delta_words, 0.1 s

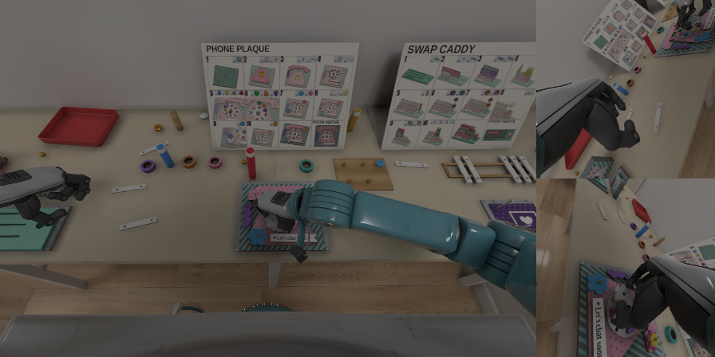R 12 548 231, 1 100 1, -78 0 62, 17, tips 17 24 107, 17 68 108, 6 45 63. L -387 434 212, 0 100 0, -50 1 -87, 13, tips 17 -27 106, 18 -67 108, 6 -44 74. Base. Head 0 57. Camera 1387, 0 84 54, 100 0 0

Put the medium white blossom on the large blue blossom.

R left 28 down 8 near 17 ccw 6 close 15t500504498i501494498m500500500 L right 0t500500500i500500500m500500500 B500500500
